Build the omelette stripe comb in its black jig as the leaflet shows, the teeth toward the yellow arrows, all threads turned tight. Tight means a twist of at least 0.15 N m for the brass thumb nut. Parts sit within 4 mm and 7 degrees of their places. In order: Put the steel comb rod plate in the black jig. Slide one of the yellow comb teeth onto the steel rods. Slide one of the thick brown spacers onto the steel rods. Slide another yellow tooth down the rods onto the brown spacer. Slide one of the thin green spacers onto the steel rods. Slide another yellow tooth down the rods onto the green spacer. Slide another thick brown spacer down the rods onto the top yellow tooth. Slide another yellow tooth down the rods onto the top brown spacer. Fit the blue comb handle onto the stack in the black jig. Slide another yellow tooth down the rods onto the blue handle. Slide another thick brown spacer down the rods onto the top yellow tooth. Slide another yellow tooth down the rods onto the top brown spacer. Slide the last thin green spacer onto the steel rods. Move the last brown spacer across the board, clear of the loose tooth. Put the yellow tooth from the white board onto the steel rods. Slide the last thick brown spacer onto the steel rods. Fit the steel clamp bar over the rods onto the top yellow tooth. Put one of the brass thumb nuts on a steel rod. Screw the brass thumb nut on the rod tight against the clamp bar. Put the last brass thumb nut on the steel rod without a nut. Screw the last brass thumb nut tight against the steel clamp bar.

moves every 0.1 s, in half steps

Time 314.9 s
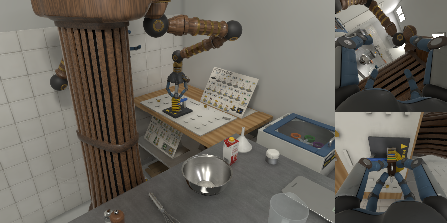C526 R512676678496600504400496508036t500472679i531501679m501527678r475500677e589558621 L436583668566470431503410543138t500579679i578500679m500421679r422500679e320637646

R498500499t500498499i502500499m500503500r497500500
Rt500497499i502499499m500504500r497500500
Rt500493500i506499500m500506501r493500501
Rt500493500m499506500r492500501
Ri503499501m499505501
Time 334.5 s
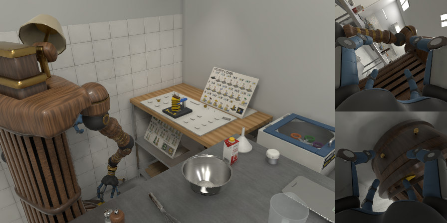C526 R376864621483585451472448419120t500430679i569500679m500570679r431500679e428725599 L361683608565469431503410543138t500579679i578500679m500421679r422500679e246736586

R506500512m500495500
R506500512
R505500509
R504500508
hold
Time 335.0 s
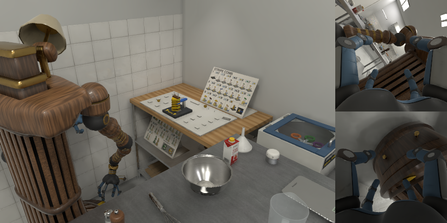C526 R378864623483585451472448419120t500430679i569500679m500570679r431500679e425725600 L361683608565469431503410543138t500579679i578500679m500421679r422500679e246736586

hold
hold
R502490497t500495501i506500500m500502501r494500500
R503482492503502500500t500489501i511500500m500509501r489500500
R510484485506504499500t500486500i514500500m500516500r486500500
R514492476507506498500
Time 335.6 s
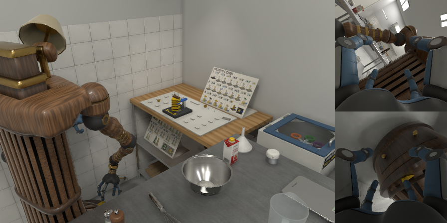C526 R379862622483587453470450419137t500420680i579500679m500577680r421500679e433724599 L361683608566469431503410543138t500579679i578500679m500421679r422500679e246736586

R517496472505508497500
R517496472504508498500e546490490
R517498472506508499500
R517498472506506499500i501500500
R519496472504506498500
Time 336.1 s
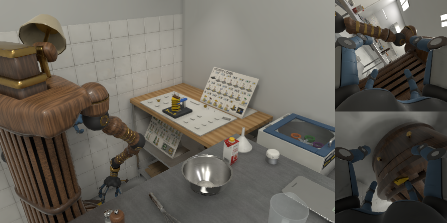C526 R383861615482590459464456418149t500416679i584500679m500584679r416500679e448721596 L361683608566469431503410543138t500579679i578500679m500421679r422500679e245736586

R518496474505508497500
R514500476504506498500
R512502479504506498500e526504477
R508502486e517510475
R505504494e505512481
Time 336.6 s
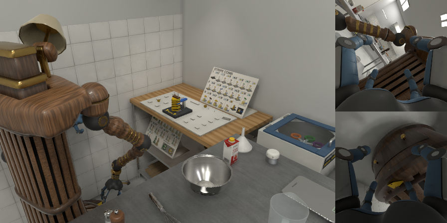C526 R387861609482592464458460419149t500415679i584500679m500584679r416500679e456721591 L361683608566469431503410543138t500579679i578500679m500421679r422500679e245736586

R501504498
hold
hold
hold
R500504500
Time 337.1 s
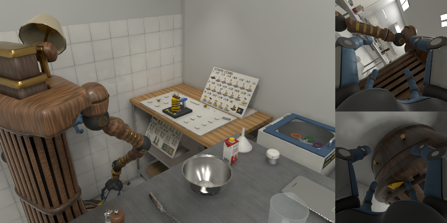C526 R387862609482591464458460419149t500415679i584500679m500584679r416500679e456722590 L361683608566469431503410543138t500579679i578500679m500421679r422500679e246736586

R500508500
hold
R500502500502500501500
R497502500
R496500502
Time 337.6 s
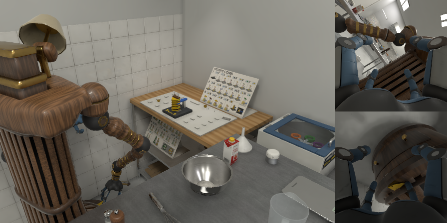C526 R387863609481591464458460419149t500415679i584500679m500584679r416500679e455723589 L361683608566469431503410543138t500579679i578500679m500421679r422500679e246736586

R492498507
R491500508
R489500507
R488498509500500500500
R489498511
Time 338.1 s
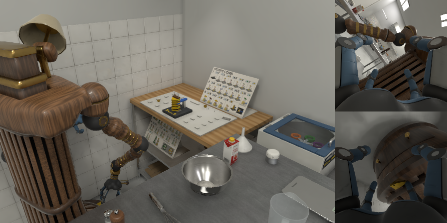C526 R384863612481591464458459419149t500415679i584500679m500584679r416500679e452724590 L361683608566469431503410543138t500579679i578500679m500421679r422500679e246736586

R490500510
R490500510
R489498511
R490498510
R492500507
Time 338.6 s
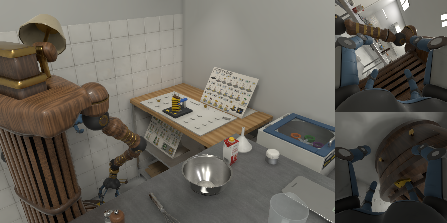C526 R381863615481591464458459419150t500415679i584500679m500585679r416500679e448724592 L361683608565469431503410543138t500579679i578500679m500421679r422500679e246736586

R495500503
hold
hold
R503486502t500503500i498500500m500497500r502500500
R505472507t500509500i492500500m500491500r507500500
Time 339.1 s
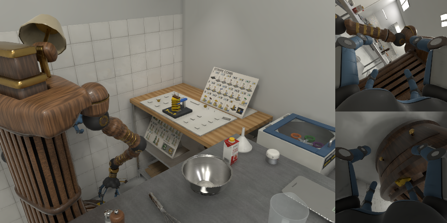C526 R381862615481591464458459419149t500416679i584500679m500584679r416500679e449724592 L361683608566469431503410543138t500579679i578500679m500421679r422500679e246736586

R510466503502494504500t500512500i489500500m500488500r511500500e528478509
R513468493502484507500i489500500m500488500r511500500
R522474482504476511500t500506500i489500500m500488500r511500500
R525480471507470513500t500503500i490500500m500495500r510500500
R528484468509466515500t500504500i495500500m500495500r505500500
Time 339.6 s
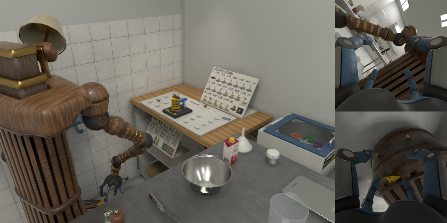C526 R386854612481592465479461410119t500429679i567500679m500568679r433500679e459719592 L361683608566469431503410543138t500579679i578500679m500421679r422500679e245736586

R524490466508466516500t500504500i496500500m500497500r504500500
R520498465506470515500t500505500
R517502465507472513500t500501500
R517508465506472512500t500504500i492500499m500493500r508500499e519496489
R517510465506474512500t500501500i498500500m500499500r502500500e515496491
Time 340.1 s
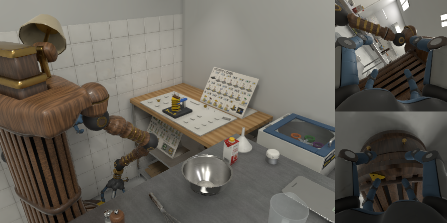C526 R391855602478591465511467406109t500434679i562500679m500563679r438500679e467717587 L361683608566469431503410543138t500579679i578500679m500421679r422500679e245736586

R515508468505478509500t500505499i494500499m500494499r506500499e514498488
R511506473505482507500t500501500i504500500m500502500r496500500
R505506484503488505500
R503502492t500498500
R502500497500498500500t500499500i502500500
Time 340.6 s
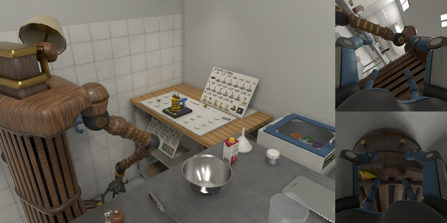C526 R393856598478591466524471407109t500436679i564500679m500564679r435500679e470716585 L361683608566469431503410543138t500579679i578500679m500421679r422500679e246736586

hold
hold
R496508489
R494514482
R496510486
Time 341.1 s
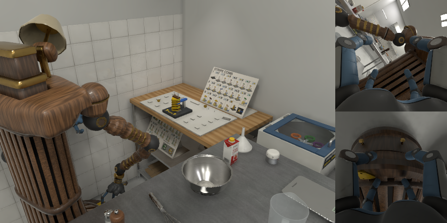C526 R393858595478591466525471407109t500435679i565500679m500564679r435500679e469718584 L361683608566469431503410543138t500579679i578500679m500421679r422500679e246736586

R498504496
R499502502
R496500505
R493498505
R492498507
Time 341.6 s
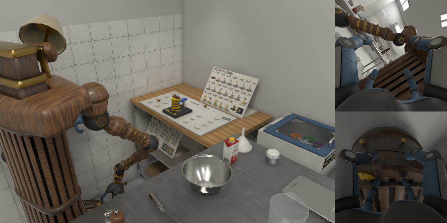C526 R392859596478591466524471407109t500435679i565500679m500564679r435500679e468718584 L361683608566469431503410543138t500579679i578500679m500421679r422500679e246736586

R491500508
R491500508
R491500508
R491498508
R490498510
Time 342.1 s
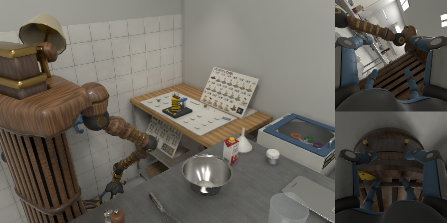C526 R389859599478591466525471408109t500435679i565500679m500564679r435500679e466719586 L361683608566469431503410543138t500579679i578500679m500421679r422500679e246736586

R490498510
R491500508
R492500507
hold
R500498500502502501500
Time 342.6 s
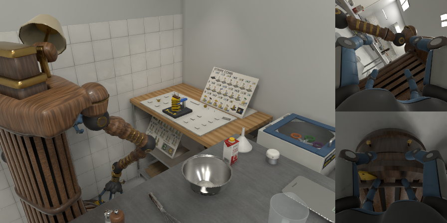C526 R387859601478591466524471407109t500435679i565500679m500564679r435500679e464720587 L361683608565469431503410543138t500579679i578500679m500421679r422500679e246736586

hold
hold
hold
R500500500
R498500503
R495500503
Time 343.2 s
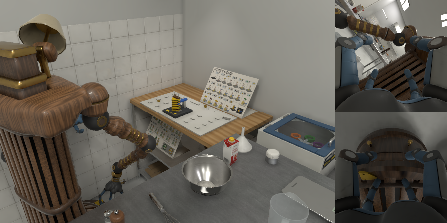C526 R387859601477591466524472407109t500435679i565500679m500564679r435500679e464720586 L361683608566469431503410543138t500579679i578500679m500421679r422500679e246736586

R492500507
R493498509
R491498511
R490500510
R490500510
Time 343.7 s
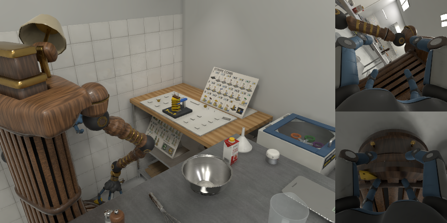C526 R385859604477591466524472407109t500435679i565500679m500564679r435500679e462721588 L361683608566469431503410543138t500579679i578500679m500421679r422500679e246736586

R490498510500500500500e486498514
R489498511e484498513
R490500513
R490500510
R492500507
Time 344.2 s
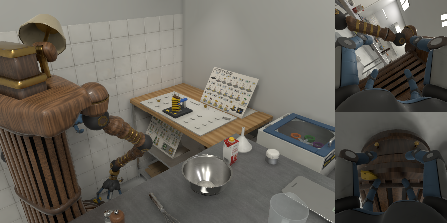C526 R382859607477591466524471407109t500435679i565500679m500564679r435500679e458721590 L361683608566469431503410543138t500579679i578500679m500421679r422500679e245736586

R495500503
hold
hold
Rr501499500
R500496500t500503500i497500500m500497500r503500500
R500484503t500505500i495500500m500495500r505500500
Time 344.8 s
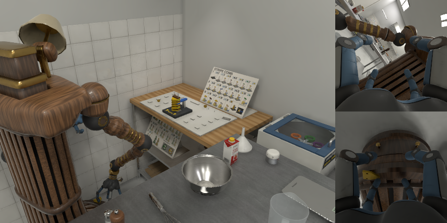C526 R381858608477591466524471407107t500437679i564500679m500563679r436500679e458721590 L361683608566469431503410543138t500579679i578500679m500421679r422500679e245736586

R500472503500498500500r505500500
R495468506503494500500t500505500i495500500m500495500r505500500
R485468506506490499500t500502500i497500500r503500500
R471476505510482497500t500504499i494500499m500493499r506500499
R458486505512474497500t500501500i499500500m500499500r501500500
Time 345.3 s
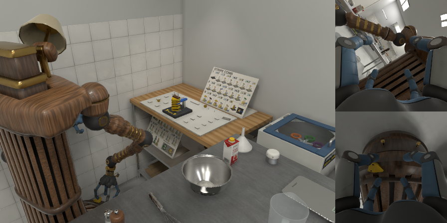C526 R377851610482593469534476409093t500443678i557500678m500556678r443500678e459716595 L361683608565469431503410543138t500579679i578500679m500421679r422500679e245736586

R453494504512470497500t500504499i495500499m500495499r506500499e454490543
R453496504512470497500t500500501i501500501m500502501r499500501
R452496506512472494500
R455498505512474494500
R465498503508478496500r499500500
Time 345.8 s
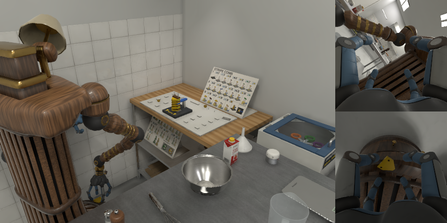C526 R364851611494597476557484419094t500443679i557500679m500557679r443500679e445714605 L361683608565469431503410543138t500579679i578500679m500421679r422500679e246736586

R476498501507484498500
R487498500504490498500
R494498498
R497500500
R500500500502500501500
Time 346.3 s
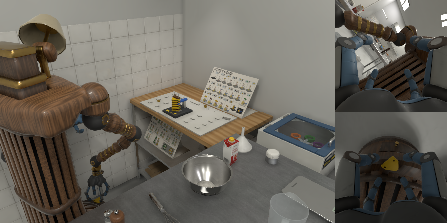C526 R361851612496597477562484423094t500443679i557500679m500557679r443500679e440714607 L361683608565469431503410543138t500579679i578500679m500421679r422500679e246736586

hold
hold
R501510498
R501522498500502500500
R501524498
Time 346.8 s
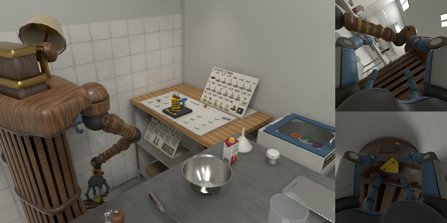C526 R362854612496597478561485422094t500443679i557500679m500557679r443500679e439715606 L361683608566469431503410543138t500579679i578500679m500421679r422500679e246736586

R503520500500502500500
R501512498
R500506500
R500502500500500500500
hold
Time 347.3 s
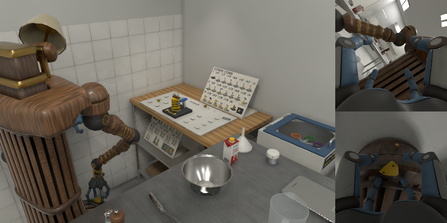C526 R362856612496597477561484422094t500443679i557500679m500557679r443500679e438717605 L361683608566469431503410543138t500579679i578500679m500421679r422500679e246736586

hold
R500498500t500503500i497500500m500496500r503500500
Rt500506500i494500500m500494500r505500500
Rr505500500
Rt500506500i494500500m500494500r505500500
Rt500506500i494500500m500494500r505500500
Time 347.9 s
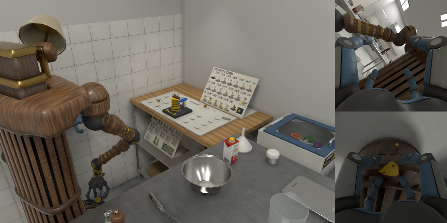C526 R362856612496597477561484422080t500450679i550500679m500550679r449500679e438717605 L361683608566469431503410543138t500579679i578500679m500421679r422500679e246736586

Rt500506500i494500500m500494500r505500500
Rt500506500i494500500m500494500r505500500
Rt500506500i494500500m500494500r505500500
Rt500506500i494500500m500494500r505500500
Rt500506500i494500500m500494500r505500500
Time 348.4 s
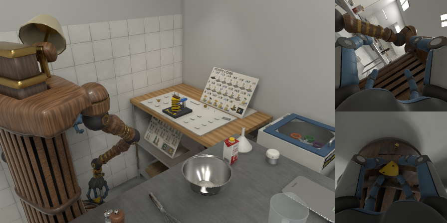C526 R362856612496597477561484422061t500460679i542500679m500541679r456500679e438717605 L361683608566469431503410543138t500579679i578500679m500421679r422500679e246736586

Rt500506500i494500500m500494500r505500500
Rt500506500i494500500m500494500r505500500
Rt500506500i494500500m500494500r505500500
Rt500506500i494500500m500499500r505500500
Rt500503500i494500500r505500500
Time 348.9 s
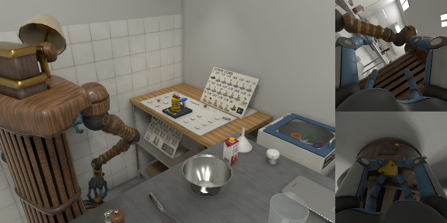C526 R362856612496597477561484422049t500468680i533500679m500536680r463500679e438717605 L361683608566469431503410543138t500579679i578500679m500421679r422500679e246736586

Rt500500499i494500499m500501499r501500499
Rt500504498i496500498m500493498r504500498
Rt500506497i494500496m500490496r507500497
Rm500491497
Rm500494498
Ri494499498r505499499
